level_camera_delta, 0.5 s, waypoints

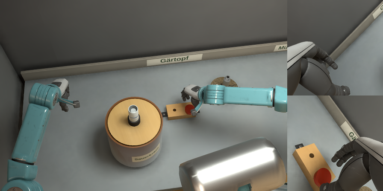R 167 1184 719, 0 100 -2, -47 1 88, 53, tips 15 13 124, 21 81 125, 4 81 126. L -290 1002 627, 0 100 0, 5 0 -100, 30, tips 16 -16 124, 16 -77 126, 6 -44 74. Base. Camera 1267, -2 84 54, 100 2 0

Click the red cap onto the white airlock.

R500518500501500499494t500504500i500497500m501497500 L500500500t500500500i500500500m500500500 B500500500
